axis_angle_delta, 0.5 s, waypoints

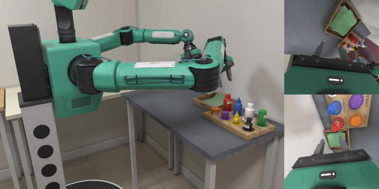R 739 -253 173, 40 6 -92, -92 9 -39, 50. L 722 -34 178, -7 -42 -90, 39 -85 37, 50. Base. Camera -162 -1141 546, 42 85 -33, 89 -46 -5

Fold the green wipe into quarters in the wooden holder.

right position: -2.9 -0.8 0.8; rotation: 0.21 0.69 -0.70 4.9
left position: -3.1 1.0 0.0; rotation: 0.08 0.01 -1.00 39.9
base: 0.0 0.0 0.0
